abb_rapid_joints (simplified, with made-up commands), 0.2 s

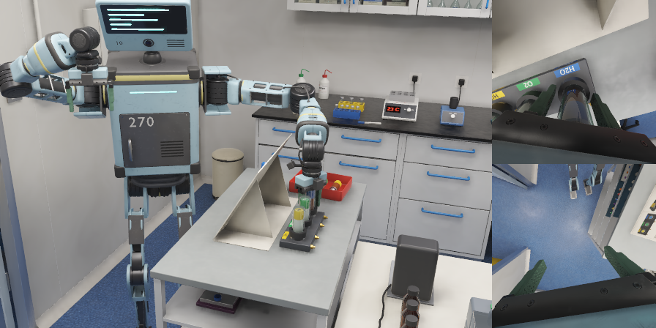R joints 122 38 -73 101 -66 115 -110, 389 -187 431, 0 0 -100, 0 100 0, 110. L joints 102 73 -112 86 -88 70 -138, 428 527 63, -1 1 -100, -49 87 1, 66. Torso joints 505. Base. Camera 1985 36 840, -92 15 -36, 16 99 1
T_ROB_R: MoveAbsJ [121.9,38.2,-73.0,100.6,-65.6,115.1,-109.6], v10, fine, tool0;
T_ROB_R: g_MoveTo 110.0;
T_ROB_L: MoveAbsJ [102.2,72.5,-112.4,85.9,-88.2,69.7,-137.9], v10, fine, tool0;
T_ROB_L: g_MoveTo 66.1;
Set_torso [505.0];
Set_base [0.0,0.0,0.0];

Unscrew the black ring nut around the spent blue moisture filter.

T_ROB_R: MoveAbsJ [122.0,38.2,-72.9,100.6,-65.6,115.1,-109.5], v10, fine, tool0;
T_ROB_L: MoveAbsJ [102.3,72.6,-112.3,86.0,-88.2,69.8,-137.7], v10, fine, tool0;
T_ROB_L: g_MoveTo 46.1;
Set_base [0.1,0.0,0.0];
